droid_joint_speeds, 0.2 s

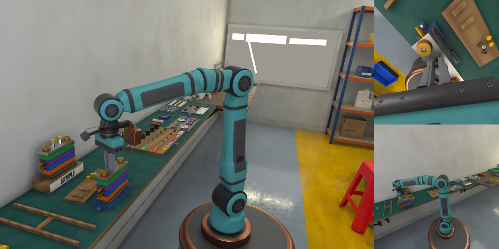R joints -25 0 102 0 78 161, 600 246 938, 0 0 -100, 69 -72 0, 10. Base. Camera 435 1218 1442, -11 -94 -32, -99 9 6

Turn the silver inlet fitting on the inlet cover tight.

[0.00, 0.00, 0.00, 0.00, 0.01, 0.01, 0.82, 0.000, 0.000, 0.00]
